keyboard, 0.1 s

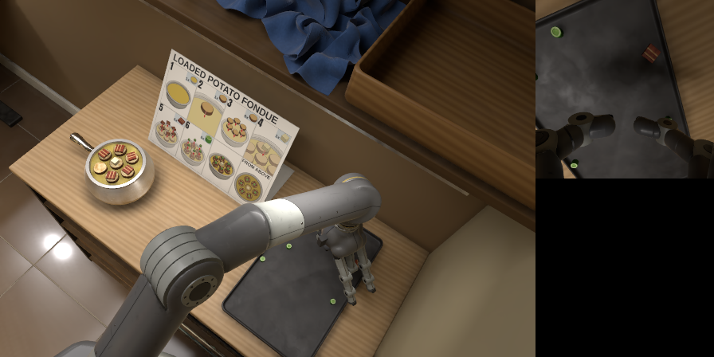R 250 1043 382, 3 100 -8, 49 -8 -87, 20, tips 0 -23 158, 30 122 159, 0 20 160, -30 124 157. Base. Camera 1923, 7 87 50, 100 -8 0

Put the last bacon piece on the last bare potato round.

> d21 f7 e8
